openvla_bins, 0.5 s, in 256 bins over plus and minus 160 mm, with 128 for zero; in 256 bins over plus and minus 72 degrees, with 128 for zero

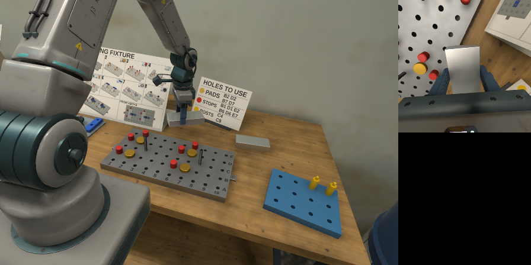R -70 -61 833, -9 80 59, -29 -59 75, 56. Base. Camera 552, 9 -81 -58

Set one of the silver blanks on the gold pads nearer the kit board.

63 133 65 133 83 95 92 128 128 128
